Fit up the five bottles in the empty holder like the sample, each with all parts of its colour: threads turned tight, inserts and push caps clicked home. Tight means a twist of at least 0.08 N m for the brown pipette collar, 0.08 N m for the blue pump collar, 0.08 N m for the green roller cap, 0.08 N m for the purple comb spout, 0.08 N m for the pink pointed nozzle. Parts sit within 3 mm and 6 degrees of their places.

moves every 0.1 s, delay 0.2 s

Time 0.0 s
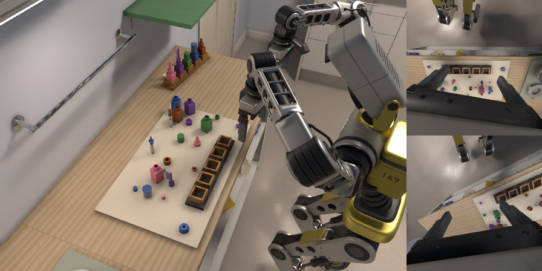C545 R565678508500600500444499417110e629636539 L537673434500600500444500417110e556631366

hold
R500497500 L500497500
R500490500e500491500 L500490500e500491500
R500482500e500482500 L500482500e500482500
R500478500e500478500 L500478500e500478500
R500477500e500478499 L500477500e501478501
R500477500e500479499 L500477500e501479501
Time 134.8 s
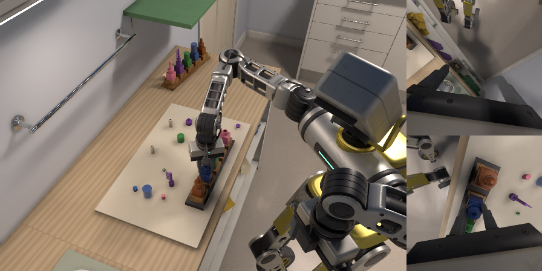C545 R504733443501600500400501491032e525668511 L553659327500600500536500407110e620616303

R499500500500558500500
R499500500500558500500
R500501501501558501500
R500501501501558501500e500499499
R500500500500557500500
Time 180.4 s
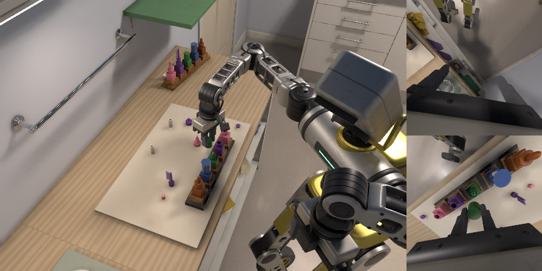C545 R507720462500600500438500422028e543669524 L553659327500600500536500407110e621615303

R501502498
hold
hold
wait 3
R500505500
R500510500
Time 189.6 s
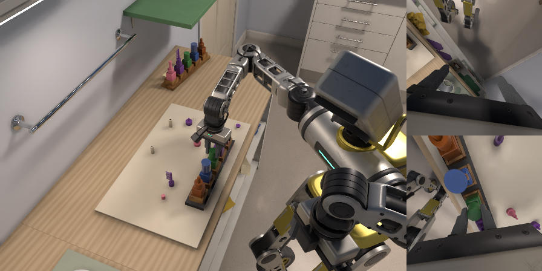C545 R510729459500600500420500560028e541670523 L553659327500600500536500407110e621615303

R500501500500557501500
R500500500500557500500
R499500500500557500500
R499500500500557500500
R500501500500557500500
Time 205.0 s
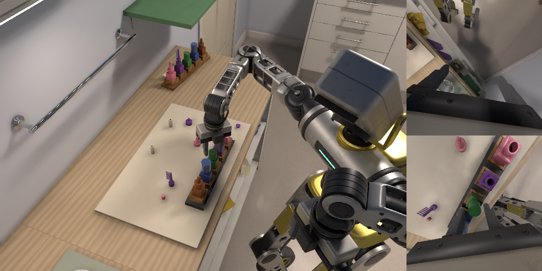C545 R510725459500600500593500537045e542671524 L553659327500600500536500407110e621614303

R488506529500470500500
R487512531500468500500
R488514530500467500500
R488514529500466500500
R488514529500466500500
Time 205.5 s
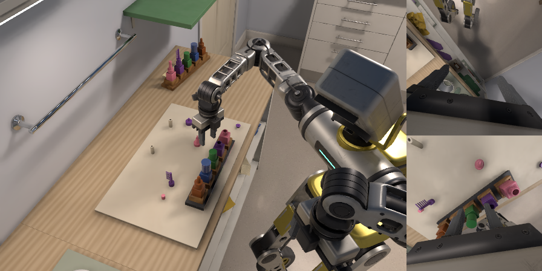C545 R504724472500600500567500575045e550665527 L553659327500600500536500407110e621614303

R488515529500467500500
R489515527500467500500
R491514522500467500500
R493513517500469501500
R496511512500478501500
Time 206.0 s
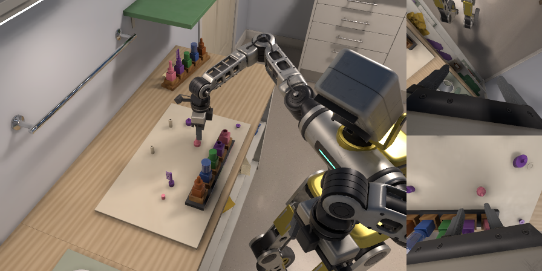C545 R498732488501600500509500600045e555662529 L553659327500600500536500407110e621614303

R497508507500488500500
hold
R500502500
hold
hold
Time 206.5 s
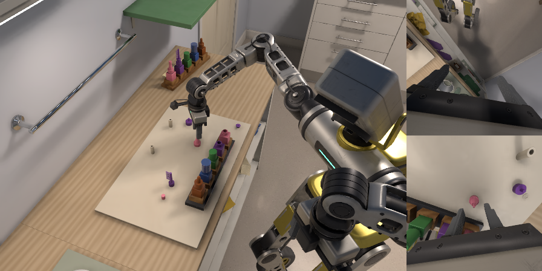C545 R495738493500600500474500597045e555662529 L553659327500600500536500407110e621614303

hold
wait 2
R500509500
R500518500
R500524499
R500525500
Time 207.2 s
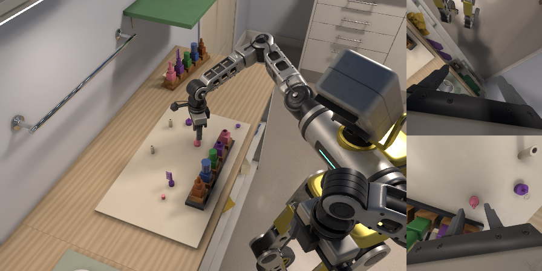C545 R495741493500600500475500597045e554662529 L553659326500600500536500407110e621614303

R500523500
R499518500
R500510500
hold
hold
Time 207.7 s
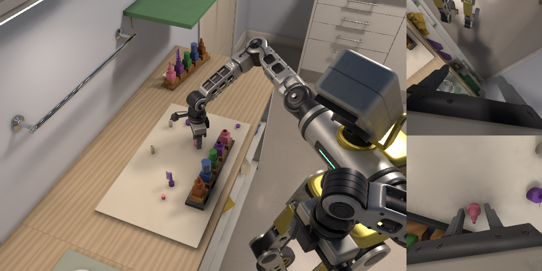C545 R495752493501600500475500597045e550666527 L553659327500600500536500407110e621614303

R500499500500499501472
hold
R501500500500500500500
hold
R500500500
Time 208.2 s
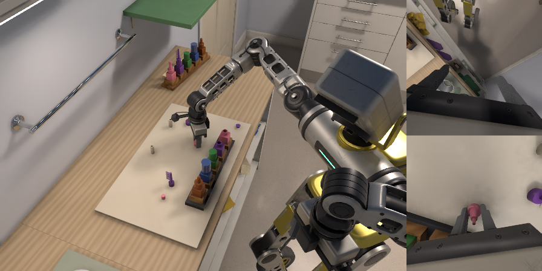C545 R495752493500600500474500597028e551666527 L553659327500600500536500407110e621614303

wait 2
R500493500500493500500
R501484500500484500500
R504474500500475500500
R508467499500468500500e516490505
R516463498500465500500
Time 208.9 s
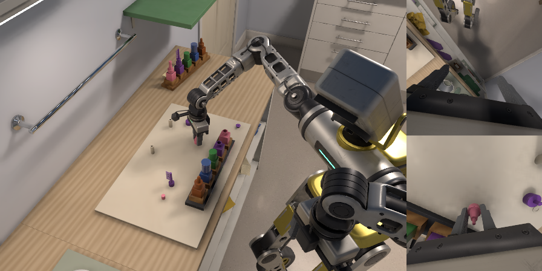C545 R496747493500600500458500591028e552664528 L553659327500600500536500407110e621614303

R525463497500465499500
R533469496500465499500
R537476495500465499500
R538484495500465500500
R535491496500467500500
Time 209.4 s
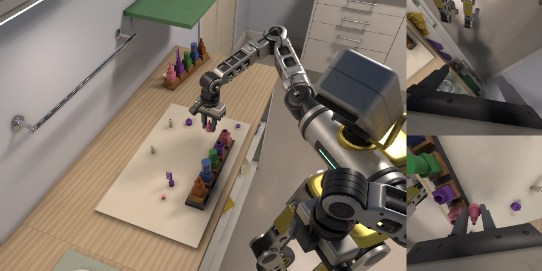C545 R509729492499600500411499545028e565656530 L553659327500600500536500407110e621614303

R525501497499477499500
R513508498499488499500e507500499
R505507500
R501502500500499500500
hold
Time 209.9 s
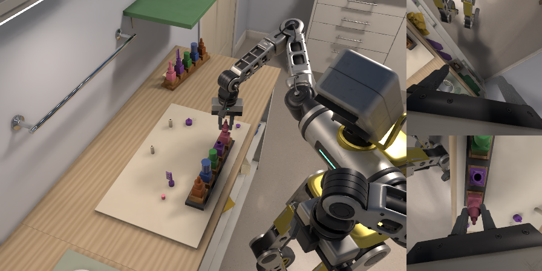C545 R522728490500600500400500503028e578649530 L553659326500600500536500407110e621614303

hold
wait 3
R499504500
R499508500
R500508500
R500507500
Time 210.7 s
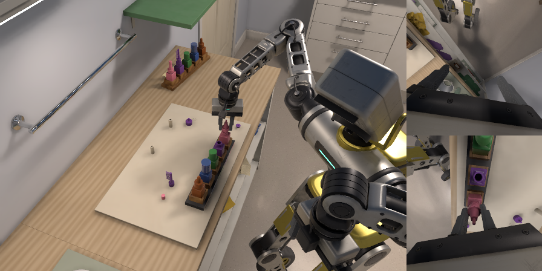C545 R522728490500600500400500503028e577649530 L553659327500600500536500407110e621614303

hold
hold
hold
R501504500500511500500
R501504500500524500500
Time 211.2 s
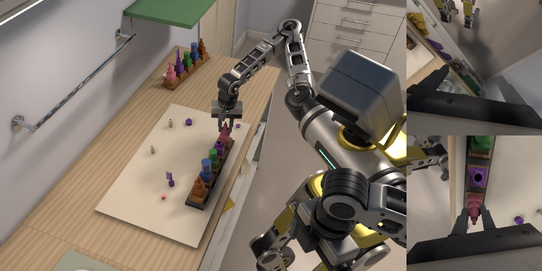C545 R522730490500600500400500503028e576649530 L553659326500600500536500407110e621614303

R500504500500538500500
R500504500500549500500
R501504500500553500500e500504501
R501504500500553500500
R501504500500554499500
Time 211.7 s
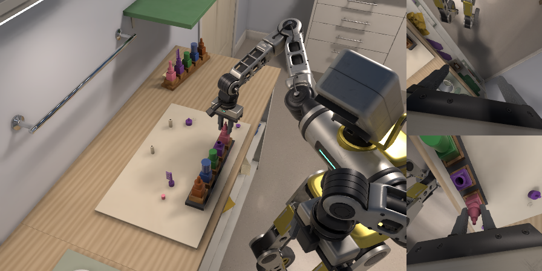C545 R522730490499600500422499563028e576649530 L553659326500600500536500407110e621614303

R501504500500554499500
R501504500500554499500
R501504500500554500500e499502500
R501504500500554500500e500504501
R501504500500554499500
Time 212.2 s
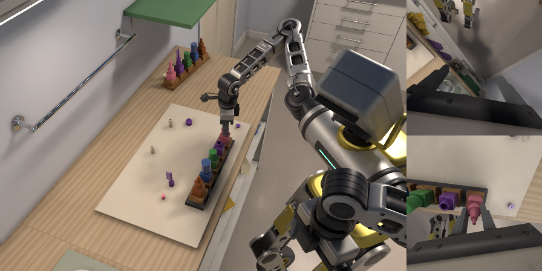C545 R522730490499600500513500599028e576649530 L553659326500600500536500407110e621614303

R501504500500554499500
R501504500500553500500
R501504500500553500500
R501504500499554499500e498504500
R500504500499554499500
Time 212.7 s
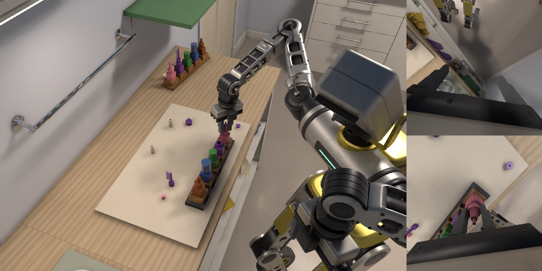C545 R522731490499600500591501542028e576649530 L553659326500600500536500407110e621614303

R500504499500552500500
R500504499500543500500
R500504500500531500510
R500504500499517500500
hold
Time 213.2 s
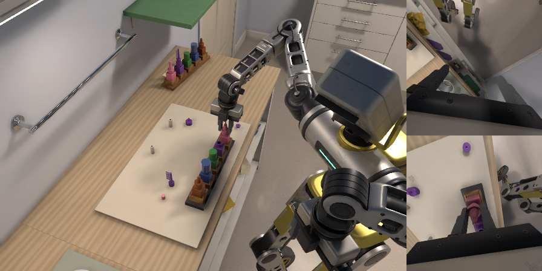C545 R522731490499600501589501454028e576649530 L553659326500600500536500407110e621614303

hold
R500500499500498500500
R500500499500488500500
R500500500500476500500
R500500500500462500500e501502501
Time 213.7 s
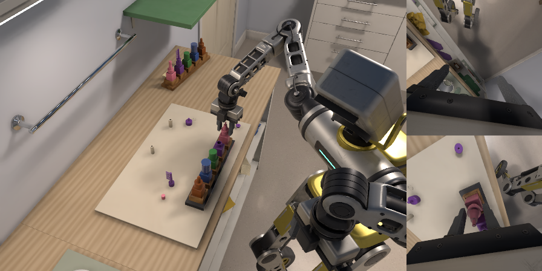C545 R522732490500600500586500449038e576649530 L553659326500600500536500407110e621614303

R500500500500451500500
R500500500500447500500
R500500501500446500500
R500500500500446500500e500501500
R500500500500446500500
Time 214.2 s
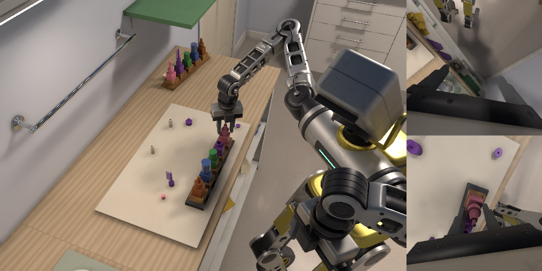C545 R522732490500600500596500530038e576649530 L553659327500600500536500407110e621614303

R500500500500445500500
R500500500500446500500e501502501
R500500500500446500500
R500500500500446500500
R501500500500446500500
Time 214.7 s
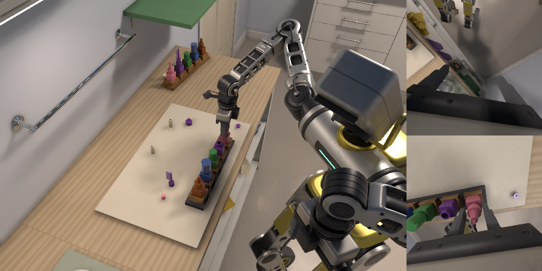C545 R522732490500600500523500597038e576650530 L553659326500600500536500407110e621614303

R500500500500445500500
R500500500500445500500e502501501
R500500500499446500500
R500500500500446500500
R500500500500446500500
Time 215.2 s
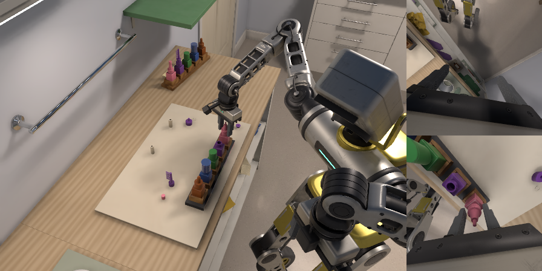C545 R522732490500600500427500568038e576649530 L553659327500600500536500407110e621614303

R500500500500446500500e500502500
R500500500500446500500
R500500500500445500500
R500500500500445500500
R500500500500446499500e500503501
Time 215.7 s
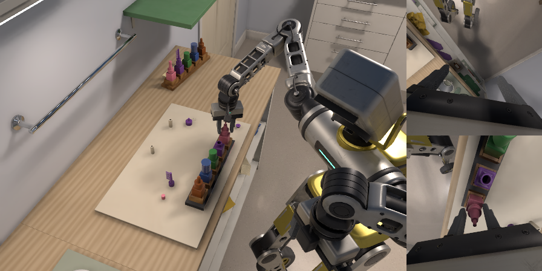C545 R522732490500600500404500472038e576649530 L553659327500600500536500407110e621614303

R500500500500446499500
R500500500500446500500
R500500500500448500500
R500500500500457500500
R500501500500469500483
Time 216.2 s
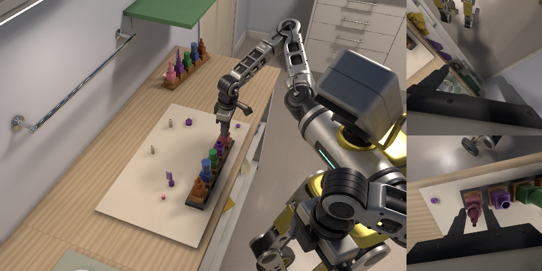C545 R522732490500600500476500403038e576649530 L553659327500600500536500407110e621615303

R500500500500484500500
hold
hold
R500500500500500500500
hold
hold
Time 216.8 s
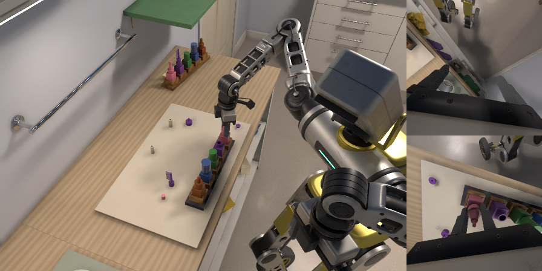C545 R522732490500600500514500401028e576649530 L553659327500600500536500407110e621615303

R500500500500512500500e501504501
R500500500500525500500
R500500500500538500500
R500500500500549500500
R500500500500553500500
R500500500500554500500e501502501
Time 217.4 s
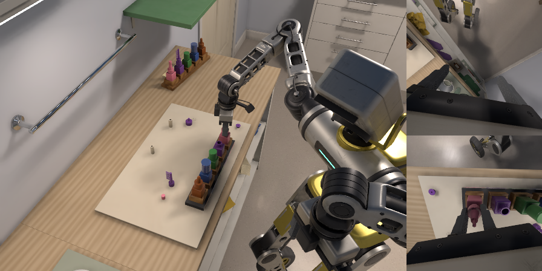C545 R522732490500600500479500402028e576649530 L553659327500600500536500407110e621615303

R500500500500554500500
R500501500500554500500
R500501500500555500500
R500500500500555500500e501502500
R500500500500554500500
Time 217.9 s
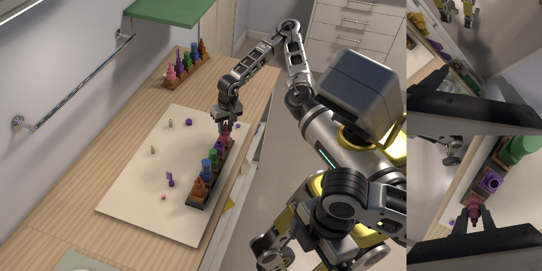C545 R522732490500600500405500468028e576649530 L553659327500600500536500407110e621614303

R500500500501554500500
R500500500501554500500
R500500500500554500500e501502501
R501500500500554500500
R500500500500554500500
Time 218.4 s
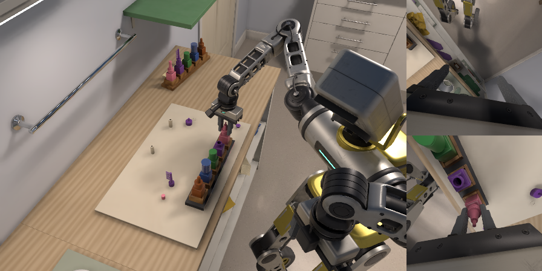C545 R522732490500600500424500566028e575649530 L553659326500600500536500407110e621615303

R500501500500554500500
R500500500500555500500e500502500
R501500500500555500500
R501500500500554500500
R500500500500554500500
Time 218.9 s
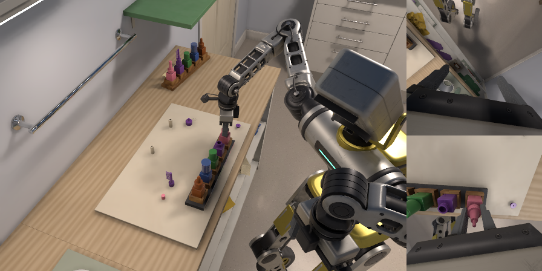C545 R522732490499600500519500598028e576650530 L553659326500600500536500407110e621614303

R500500499500554499500e498503501
R500500499500554499500
R500500500500554500500
R500501500500554500500
R500500500500553500500e502502501
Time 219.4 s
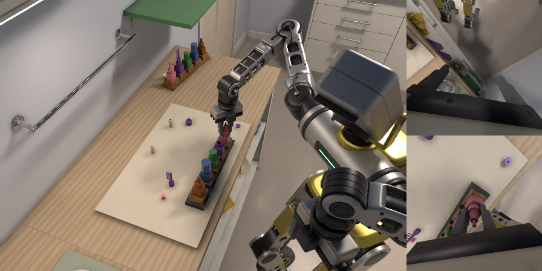C545 R522732490500600500594500534028e575650530 L553659327500600500536500407110e621614303

R500500500500543500500
R500500500500530500510
R500500500500516500500
hold
R500500500
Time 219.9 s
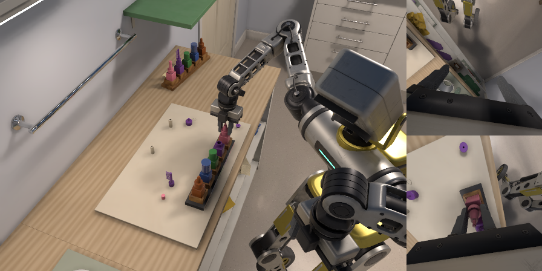C545 R522732490500600500587500451032e575650530 L553659327500600500536500407110e621614303

R500500500500498500500
R500500500500489500500
R500500500500476500500
R500500500500462500500
R500500500500451500500e500501500
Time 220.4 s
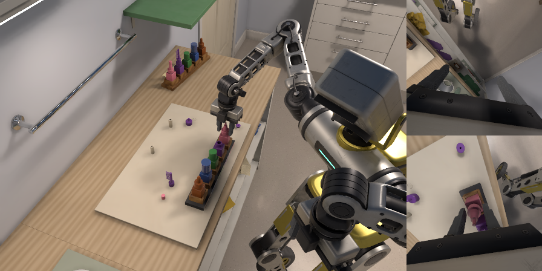C545 R522732490500600500588500453038e575650530 L553659327500600500536500407110e621614303

R500500500499447500500
R500500500499446500500
R500500500500446500500e501502501
R500500499500446500500
R500500500500445500500
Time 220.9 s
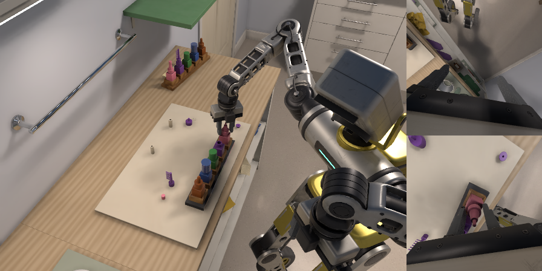C545 R522732490500600500592500540038e576649530 L553659327500600500536500407110e621614303

R500500500500445500500
R500500500500446500500
R500500500500446500500e500501500
R500500500500446500500
R500500500499446500500
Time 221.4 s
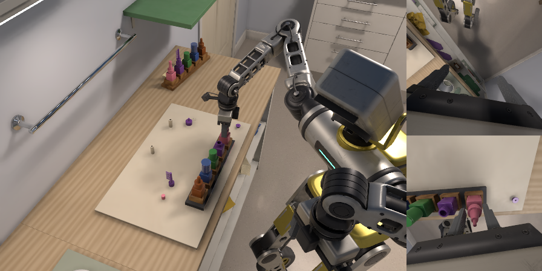C545 R522732490500600500511500599038e575649530 L553659327500600500536500407110e621614303

R500500500499446500500e501502500
R500500500500446500500
R500500500500446500500
R500500500500446500500
R500500500500445500500
